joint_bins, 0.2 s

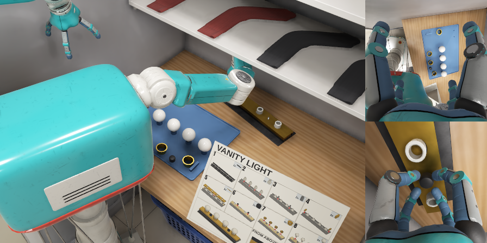R joints -12 67 16 62 68 -82 -73, 220 -761 58, 0 -1 -100, 79 61 -1, 30, tips 0 -22 123, 21 0 123, 0 22 123, -22 0 123. L joints 155 22 -92 88 136 -67 -122, 272 -140 510, 32 -19 -93, 78 -50 37, 126, tips 0 73 123, 73 0 123, 0 -73 123, -73 0 123. Torso joints 558. Base. Camera -698 70 1157, 58 -36 -73, -51 -86 2

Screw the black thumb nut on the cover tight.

127 128 126 127 130 131 99 60 128 128 128 128 128 128 128 128 128 128 128 128 128 128 128 128 128 128 128 255 128 128 128 128 128 128 128 128 128 128 128 128 128 128 128 128
